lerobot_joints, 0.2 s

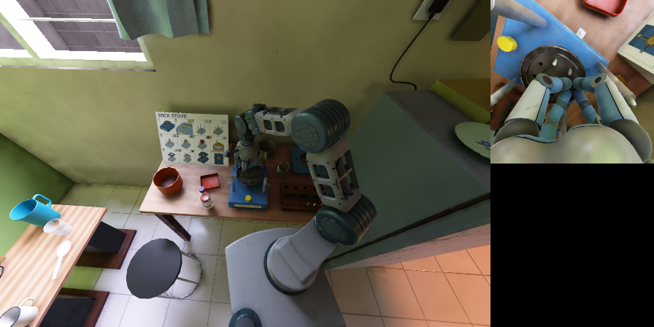R joints 66 -94 32 95 0 54 53, 497 46 119, 0 0 -100, 91 -42 0, 11, tips 0 -14 157, 15 0 157, 0 16 157, -15 0 157. Torso joints 482. Base. Head -11 52. Camera 14 149 770, 60 -12 -79, -19 -98 0
{"j1.pos": 66.2, "j2.pos": -94.5, "j3.pos": 31.7, "j4.pos": 94.7, "j5.pos": 0.2, "j6.pos": 53.8, "j7.pos": 53.1, "grip.pos": 7, "thumb_x.pos": 0.0, "thumb_y.pos": -14.2, "thumb_z.pos": 157.4, "index_x.pos": 14.9, "index_y.pos": 0.0, "index_z.pos": 157.3, "middle_x.pos": 0.0, "middle_y.pos": 16.1, "middle_z.pos": 156.9, "ring_x.pos": -15.2, "ring_y.pos": 0.0, "ring_z.pos": 157.4, "t1.pos": 482.4, "forward.pos": 0.0, "left.pos": 0.0, "turn_left.pos": 0.0, "pan.pos": -11.0, "tilt.pos": 52.3}

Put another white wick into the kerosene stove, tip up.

{"j1.pos": 66.1, "j2.pos": -94.1, "j3.pos": 27.6, "j4.pos": 94.8, "j5.pos": 0.1, "j6.pos": 57.9, "j7.pos": 54.3, "grip.pos": 17, "thumb_x.pos": 0.0, "thumb_y.pos": -22.2, "thumb_z.pos": 157.4, "index_x.pos": 20.9, "index_y.pos": 0.0, "index_z.pos": 157.3, "middle_x.pos": 0.0, "middle_y.pos": 21.1, "middle_z.pos": 157.9, "ring_x.pos": -21.2, "ring_y.pos": 0.0, "ring_z.pos": 157.4, "t1.pos": 482.6, "forward.pos": 0.0, "left.pos": 0.0, "turn_left.pos": 0.0, "pan.pos": -10.9, "tilt.pos": 52.2}
